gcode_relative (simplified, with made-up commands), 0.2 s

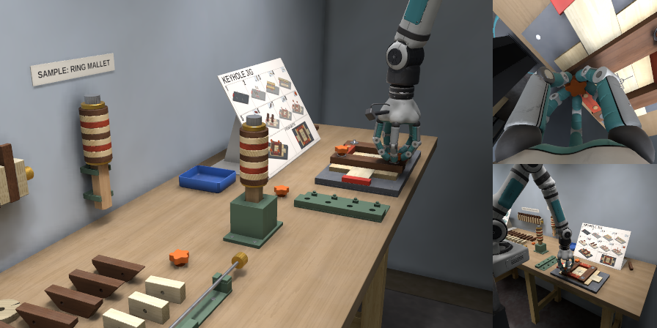R 385 -176 912, 0 0 -100, 2 -100 0, 30, tips 0 -21 147, 19 -11 147, 19 14 147, -11 22 139, -19 0 145. Base. Camera 181 1109 1309, 42 -85 -32, -90 -44 -1

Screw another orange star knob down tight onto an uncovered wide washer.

G91 G1 X0.2 Y-0.2 Z3.1 A0.0 B0.0 C0.0 S36.8
M100 (thumb) 0.0 -7.0 -0.3
M100 (index) 6.3 -1.6 -0.2
M100 (middle) 3.1 6.3 -0.9
M100 (ring) -3.9 4.1 1.7
M100 (little) -6.5 -3.3 0.0
